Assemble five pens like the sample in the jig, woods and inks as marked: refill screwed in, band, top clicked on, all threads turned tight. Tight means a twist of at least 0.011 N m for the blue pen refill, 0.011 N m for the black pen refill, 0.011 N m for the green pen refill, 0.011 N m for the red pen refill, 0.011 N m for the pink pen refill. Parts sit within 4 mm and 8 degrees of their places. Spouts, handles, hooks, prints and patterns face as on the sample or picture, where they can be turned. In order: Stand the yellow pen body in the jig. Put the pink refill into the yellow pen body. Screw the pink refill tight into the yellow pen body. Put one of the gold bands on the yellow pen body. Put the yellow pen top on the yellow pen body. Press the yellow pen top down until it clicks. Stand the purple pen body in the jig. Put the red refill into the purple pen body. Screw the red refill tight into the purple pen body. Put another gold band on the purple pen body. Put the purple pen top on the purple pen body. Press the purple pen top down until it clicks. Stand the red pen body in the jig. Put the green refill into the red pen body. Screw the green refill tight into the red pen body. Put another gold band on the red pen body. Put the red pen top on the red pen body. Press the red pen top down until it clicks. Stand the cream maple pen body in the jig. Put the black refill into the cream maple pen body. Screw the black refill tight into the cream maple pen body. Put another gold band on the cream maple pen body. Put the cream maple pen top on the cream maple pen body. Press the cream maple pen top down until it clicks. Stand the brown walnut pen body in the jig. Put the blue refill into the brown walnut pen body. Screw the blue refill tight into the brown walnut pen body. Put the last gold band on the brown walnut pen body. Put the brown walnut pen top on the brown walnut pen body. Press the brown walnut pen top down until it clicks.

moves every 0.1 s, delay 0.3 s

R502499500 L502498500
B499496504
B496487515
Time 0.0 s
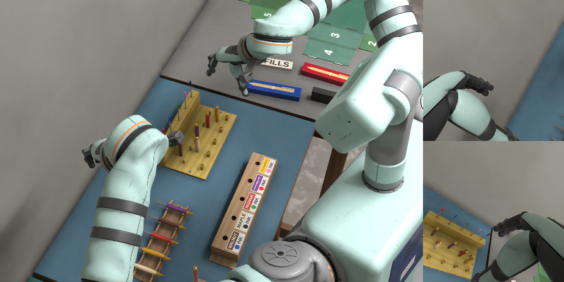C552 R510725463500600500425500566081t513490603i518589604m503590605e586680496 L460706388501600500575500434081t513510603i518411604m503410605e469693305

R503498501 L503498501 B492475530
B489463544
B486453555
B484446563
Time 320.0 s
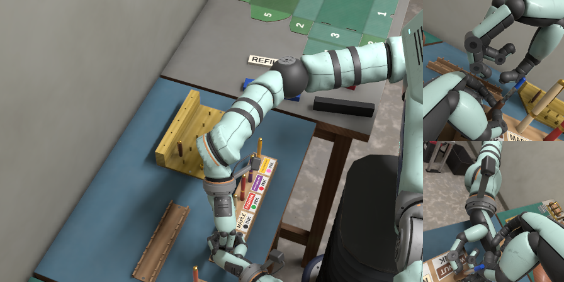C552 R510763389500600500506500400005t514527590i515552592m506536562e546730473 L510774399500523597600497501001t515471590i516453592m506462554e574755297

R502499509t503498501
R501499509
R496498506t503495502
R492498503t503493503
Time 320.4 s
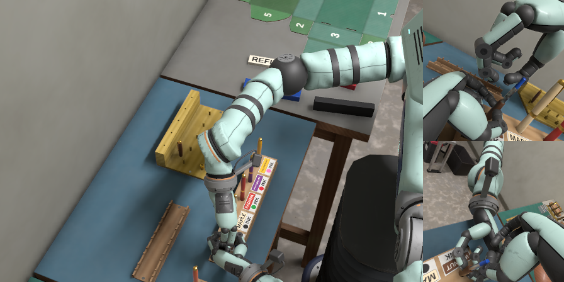C552 R510764392500600500506500400002t513530589i515552592m506536562e546730476 L510774399500523597600497501001t515471590i516453592m506462554e574755297

R495498502t502493503
R499498501t500498501
Rt499501499
Rt498502499
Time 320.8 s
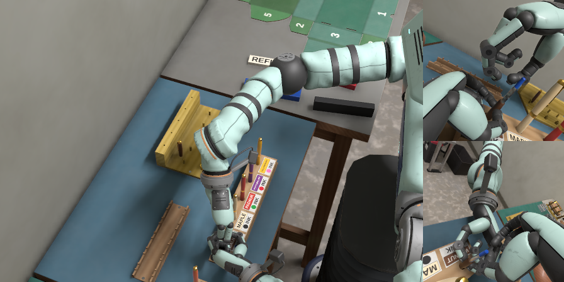C552 R508764393500600500506500400004t516527590i515552592m506536562e546730475 L510774399500523597600497501001t515471590i516453592m506462554e574755297

R502498499
R503498493
R505498487t500501500
R509498491
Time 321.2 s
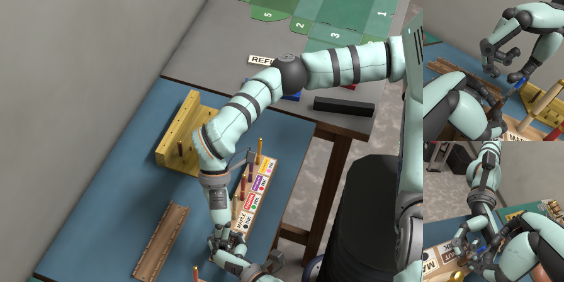C552 R507764393500600500506500400006t515526591i515552592m506536562e546730475 L510774399500523597600497501001t515471590i516453592m506462554e574755297

R512498498
R508498504
R503499507
R502499508
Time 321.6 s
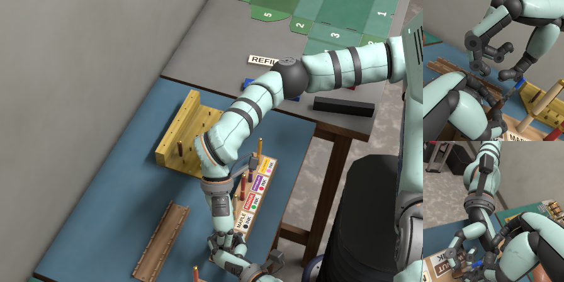C552 R509763389500600500506500400005t515527591i515552592m506536562e546730472 L510774399500523597600497501001t515471590i516453592m506462554e574755297

R502499509t503498500
R502499510
R501499509t503495501
R496499506t503493503
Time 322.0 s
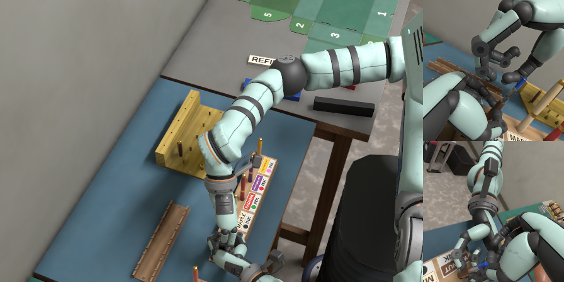C552 R510764391500600500507500400002t513530590i515552592m506536562e546730475 L510774399500523597600497501001t515471590i516453592m506462554e574755297

R493498502t503491504
R496497494t502492503
R502497487t500498501
R508498490t499502499
